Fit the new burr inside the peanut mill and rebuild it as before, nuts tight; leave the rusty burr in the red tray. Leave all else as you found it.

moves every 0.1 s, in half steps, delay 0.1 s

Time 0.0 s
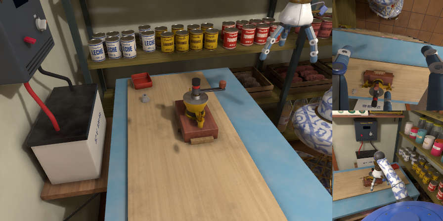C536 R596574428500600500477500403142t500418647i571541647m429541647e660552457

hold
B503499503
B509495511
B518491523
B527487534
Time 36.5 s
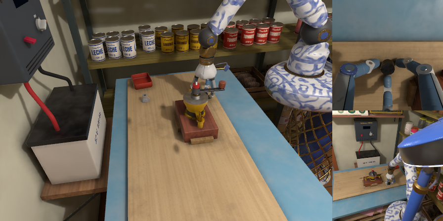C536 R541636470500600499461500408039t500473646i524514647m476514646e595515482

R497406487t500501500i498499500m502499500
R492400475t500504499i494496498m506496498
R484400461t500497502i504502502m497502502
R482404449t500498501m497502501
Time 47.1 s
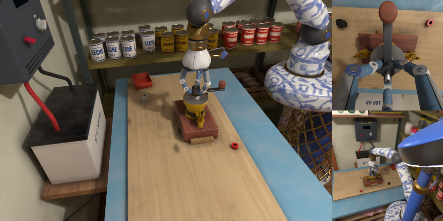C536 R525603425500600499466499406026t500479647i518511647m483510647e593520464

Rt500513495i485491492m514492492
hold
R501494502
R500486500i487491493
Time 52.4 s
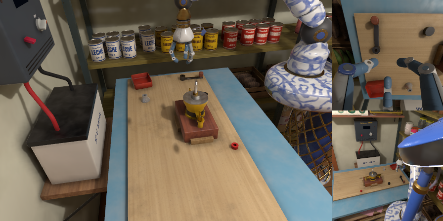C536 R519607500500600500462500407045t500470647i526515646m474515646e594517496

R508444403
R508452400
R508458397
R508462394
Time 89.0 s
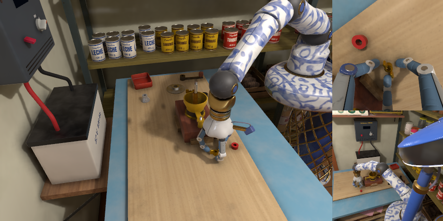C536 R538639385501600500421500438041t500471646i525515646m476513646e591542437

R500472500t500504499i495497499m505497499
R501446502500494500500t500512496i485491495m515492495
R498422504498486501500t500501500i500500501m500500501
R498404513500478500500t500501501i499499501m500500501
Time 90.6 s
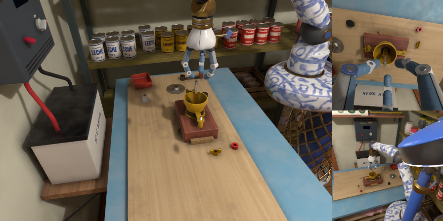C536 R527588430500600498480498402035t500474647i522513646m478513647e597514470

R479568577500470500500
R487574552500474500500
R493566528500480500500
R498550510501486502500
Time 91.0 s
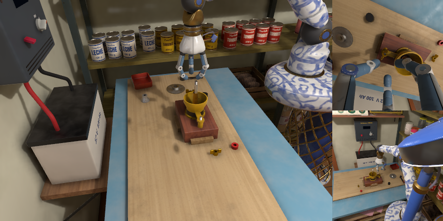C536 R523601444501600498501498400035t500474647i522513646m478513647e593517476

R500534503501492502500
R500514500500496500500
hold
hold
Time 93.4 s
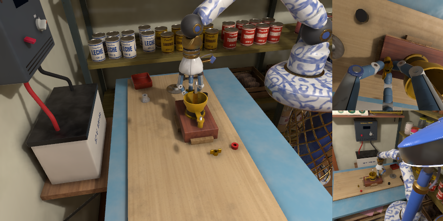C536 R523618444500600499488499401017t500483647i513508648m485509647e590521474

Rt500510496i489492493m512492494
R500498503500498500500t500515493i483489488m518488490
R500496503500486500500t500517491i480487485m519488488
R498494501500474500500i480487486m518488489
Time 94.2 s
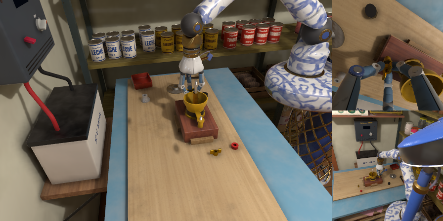C536 R523616444501600499512499401012t500485646i511507646m488508646e589520475

R498478504
R499472508
R500478524
R496490544
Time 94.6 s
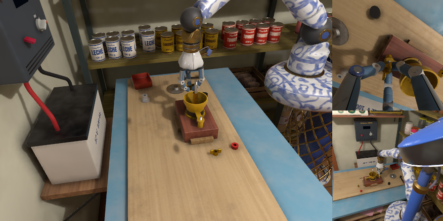C536 R522612446500600499512499401012t500485646i511506646m488508646e590519476

R490508559
R490528565m517487489
R492550563
R493562556
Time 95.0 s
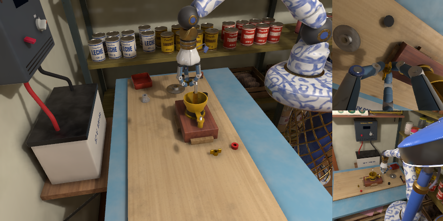C536 R521616458500600499512499401012t500485646i511506646m488508646e590519481

R494566542
R497564527
R498558515
R499550508i481490488m516486489
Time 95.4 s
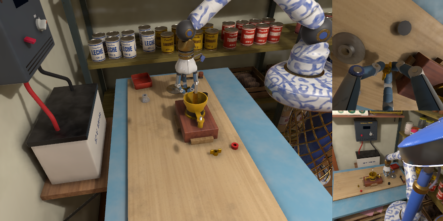C536 R520630466501600499512499401012t500485646i511506646m488508646e586524485

R500540503
R500530500
R500520500
R500512500t500512494i487492492m513490492
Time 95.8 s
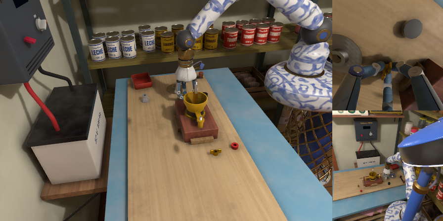C536 R519638467501600499512499401012t500485646i510507646m487507646e582528485

R500506500t500504498i495497498m505496498
R500502500t500499500i501500500m499500500
Rt500499500i501501500m499501500
Rt500499500i502501500m498501500
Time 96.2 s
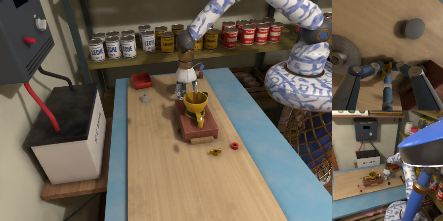C536 R519639467500600499512499401014t500483646i511507646m486508646e582529485

Rt500498500i502501500m498501500
Rt500494500i507503500m495503500
Rt500489500i513506500m490505500
Rt500488500i514507500m489506500
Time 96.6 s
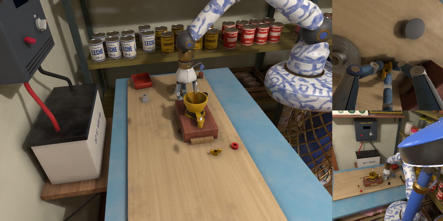C536 R519639467500600499512499401024t500479646i516510646m483510646e582529485

Rt500489500i512506500m490505500
Rt500491500i509505500m492504500
R500490500t500489500i511505500m489506500
R500476500t500492500i511506499m489506500
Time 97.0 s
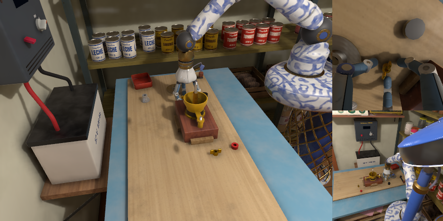C536 R519639467500600499512499401047t500468646i527516646m473515646e582529485

R502452499500496500500t500493500i508505500m491505500
R500430497500492500500t500491501i507505501m492505501
R502412490500486500500t500487501i509506501m490506501
R503402482500480500500t500484501i512507501m487508501
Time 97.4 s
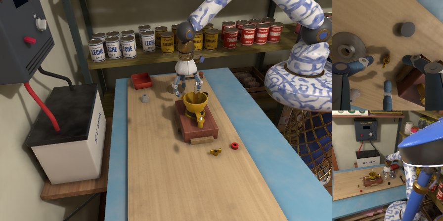C536 R520625466500600499518499402075t500455647i539523647m461523647e587522486

R505400469500476500500i510506500m490506500
R506402458500476500500
R507408444500476500500
R510418433500476500500
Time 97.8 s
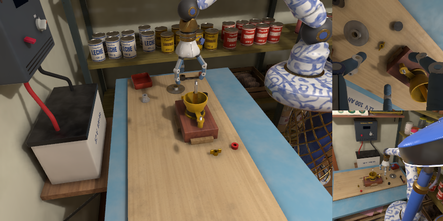C536 R521606459499600499533499405097t500443647i548528647m451528647e592517484

R511426424499476498500
R512434417499476498500i501500500
R511446413502476499500
R513458409500478500500
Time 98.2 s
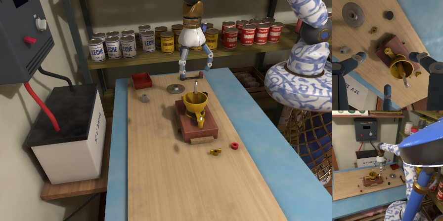C536 R523590440500600499551499414098t500443647i549528647m451528647e595515477

R512476420500482500500
R508492437500486500500
R506504458500490500500
R504512478499494498500
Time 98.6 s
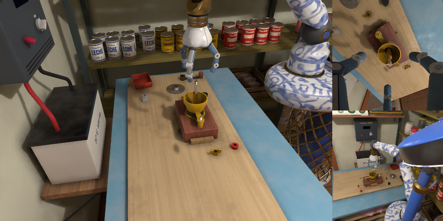C536 R525587426500600500560500420098t500443647i549528647m451528647e593518470

R502510493
R499504498500498500500
hold
hold
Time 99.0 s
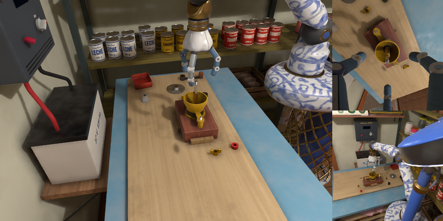C536 R525588425501600499562499421098t500443647i549528647m451528647e593518470

R500510503
R500524503
R498548501
R500566500
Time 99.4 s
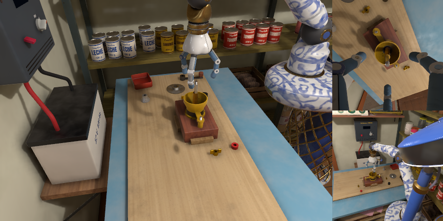C536 R525593425501600500562499421098t500443647i549528647m451528647e592519470

R500574500498502501500
R500568500
R500556500
R500544500t500503499i498499500m502499500
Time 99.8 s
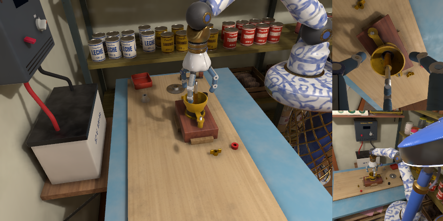C536 R525608425500600499561499421098t500443647i549528647m451528647e589522470

R500530500t500505499i496498500m504498500
R500516500
R501508502t500503500i496498500m504498500
Rt500503500i496498500m504498500
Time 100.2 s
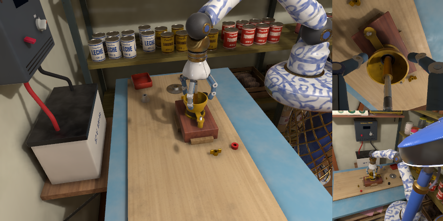C536 R525612425500600499561499421089t500448646i546526647m454526647e588523469

Rt500504500i496497500m504497500
Rt500505500i496497500m504497500
Rt500505500i496497500m504497500
Rt500502500i496498500
Rt500509499i488493498m512493498
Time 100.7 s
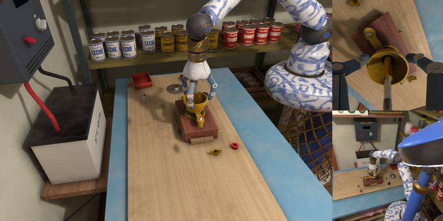C536 R525613425500600499561499421080t500453646i542524646m458524647e588523470

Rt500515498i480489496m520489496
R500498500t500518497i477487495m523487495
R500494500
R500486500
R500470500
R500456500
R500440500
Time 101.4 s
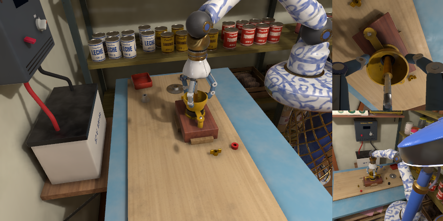C536 R525609425500600499561499421080t500453646i542524646m459524647e589522470

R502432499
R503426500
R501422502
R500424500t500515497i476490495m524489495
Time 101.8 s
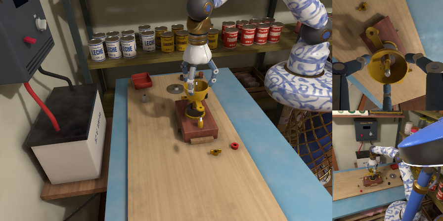C536 R525595425500600499561499421079t500454646i542522646m458523647e592518470

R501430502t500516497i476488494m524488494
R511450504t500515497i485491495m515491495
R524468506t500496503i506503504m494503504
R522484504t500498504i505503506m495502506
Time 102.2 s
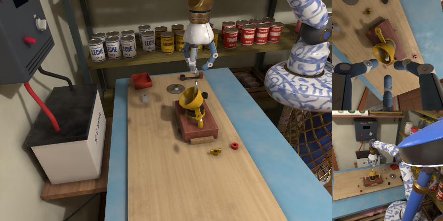C536 R527582426500600499561499421025t500475643i516509640m485509640e596515471

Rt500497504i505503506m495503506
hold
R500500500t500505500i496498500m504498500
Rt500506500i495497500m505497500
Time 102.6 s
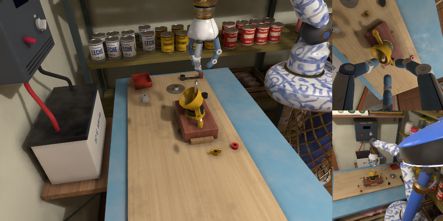C536 R529581426500600499561499421036t500472647i521512647m479512647e597514471

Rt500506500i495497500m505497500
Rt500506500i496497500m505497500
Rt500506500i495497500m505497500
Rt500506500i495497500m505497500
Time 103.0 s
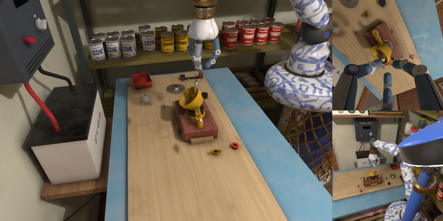C536 R529580426500600499561499421023t500479647i516509647m484509647e597514471

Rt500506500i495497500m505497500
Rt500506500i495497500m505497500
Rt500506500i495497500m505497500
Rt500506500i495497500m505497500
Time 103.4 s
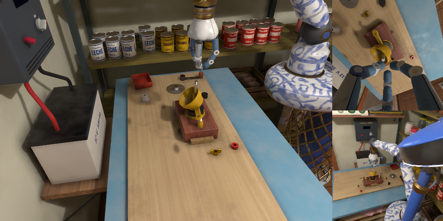C536 R529580426500600499561499421009t500487647i511506647m490506647e597514471

Rt500506500i495497500m505497500
Rt500496499i504503499m495503499
Rt500489499i510506499m489506499
Rt500483499i515509499m485509499
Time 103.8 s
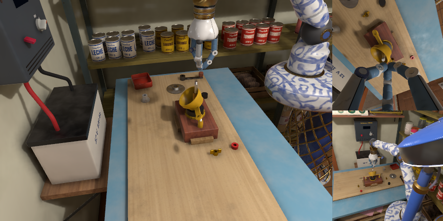C536 R529580426500600499561499421002t500491647i508504647m493504648e597514471

Rt500481500i517510500m483510500
Rt500481500i517510500m483510500
Rt500482500i517510500m483510500
Rt500482500i517510500m483510500
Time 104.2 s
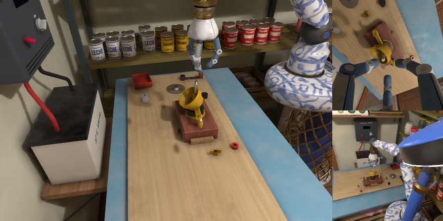C536 R529580426500600499561499421049t500467646i527516646m473516646e597514471

Rt500482500i517510500m483510500
Rt500482500i517510500m483510500
Rt500487500
hold
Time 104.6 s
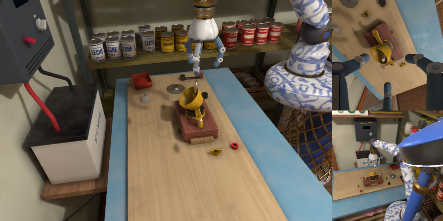C536 R529580426500600499561499421093t500445647i547527647m453527647e597514471

Rm497502500
hold
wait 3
R497502500
R492510499500500497500
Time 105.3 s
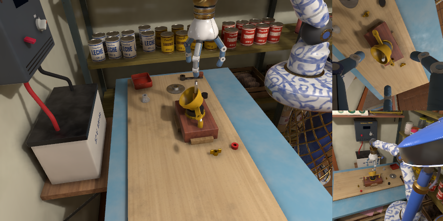C536 R529581426500600499561499421103t500440647i551530646m448530647e597514471

R487516498502500493500
R482522497502500490500
R480526496501500489500
R480528496501500489500
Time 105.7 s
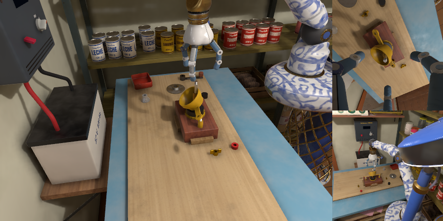C536 R526584426505600500561497421104t500440647i551530646m448530647e592519469

R483528496502500490500
R485528498502500490500
R486528499502500490500
R487530498501500489500
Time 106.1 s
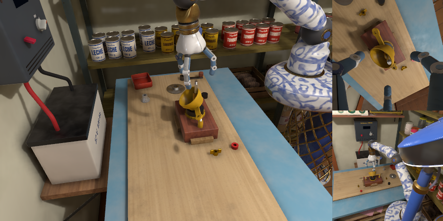C536 R522591425514599501560492421104t500440647i551530646m448530647e584530465

R489532496501500489500
R490532498502500490500
R492532499502500490500
R494532500502500490500
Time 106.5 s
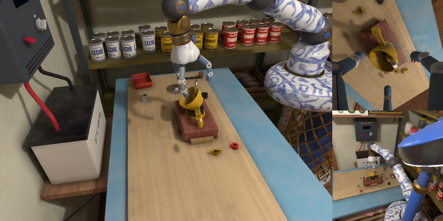C536 R521597425521598502560489421104t500440647i551530646m448530647e579538462

R497532500501500492500
R500532500
R500530500
R500524500
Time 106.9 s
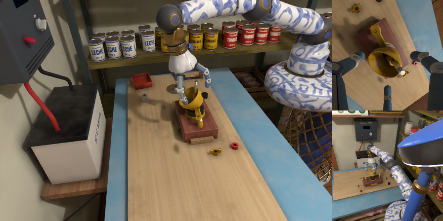C536 R520604424526597502559486421104t500440647i551530646m448530647e576546460

R500516500
R500506500
hold
R500500500
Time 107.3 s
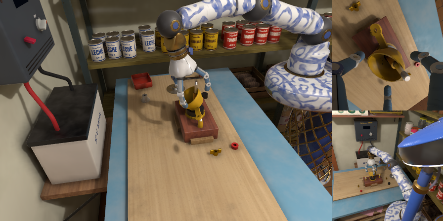C536 R520607424526597502559486421104t500440647i551530646m448530647e576547460

hold
R501500502
R500506500
R500510500
R500512500502498499500
